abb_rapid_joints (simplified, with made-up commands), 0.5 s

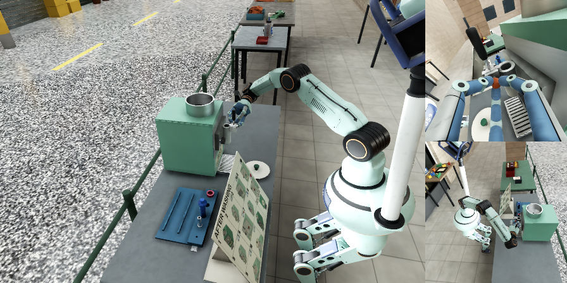R joints 42 56 65 65 110 2, 490 -191 991, 17 96 -20, 61 -27 -75, 11, tips 0 -14 145, 12 6 145, -11 6 145. Torso joints 242. Base. Camera 302 924 1714, 21 -78 -59, -97 -24 -4
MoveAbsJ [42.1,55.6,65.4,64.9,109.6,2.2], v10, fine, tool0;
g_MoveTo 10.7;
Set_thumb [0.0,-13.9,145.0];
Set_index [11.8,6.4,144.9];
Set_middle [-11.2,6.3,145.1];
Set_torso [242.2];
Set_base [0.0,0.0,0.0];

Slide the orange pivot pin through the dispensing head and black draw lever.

MoveAbsJ [41.2,54.2,68.1,64.9,108.4,1.2], v30, fine, tool0;
g_MoveTo 0.0;
Set_thumb [0.0,-6.1,141.3];
Set_index [-0.4,0.1,137.9];
Set_middle [1.5,-0.8,138.4];
